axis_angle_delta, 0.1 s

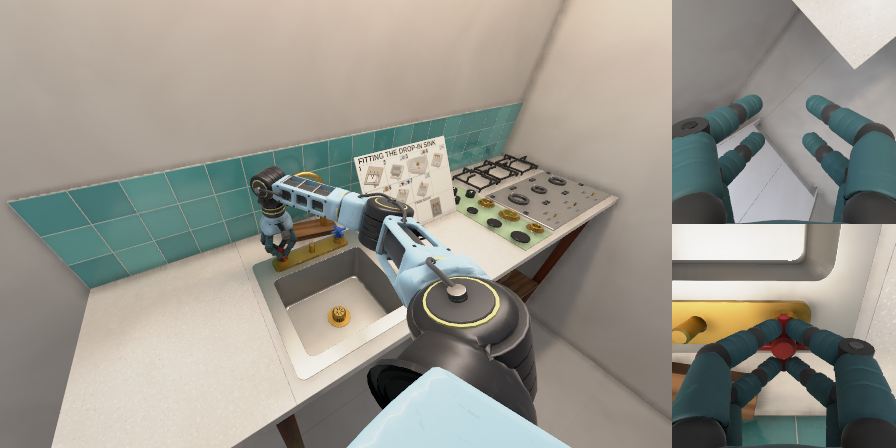R 554 -410 948, 0 1 -100, 39 92 1, 2, tips 19 -9 130, 19 9 131, -19 9 130, -19 -9 130. L 454 251 1055, 45 2 -89, -85 -30 -44, 34, tips 18 25 131, 19 -25 131, -19 -25 131, -19 25 131. Base. Head -54 38. Camera 105 -71 1460, 46 -64 -61, -81 -59 0

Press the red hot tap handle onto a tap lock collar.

right position: 0.0 0.0 0.3; rotation: -0.16 -0.94 -0.30 0.1; gripper: 0.0; thumb: 0.0 1.2 -0.5; index: 0.0 -1.8 -0.8; middle: 0.0 -1.6 -0.8; ring: 0.0 1.6 -0.8
left position: 0.0 0.0 0.0; gripper: 3.4; thumb: 0.0 -0.1 0.0; index: 0.0 0.0 0.0; middle: 0.0 0.0 0.0; ring: 0.0 0.0 0.0
head: 0.1 0.0
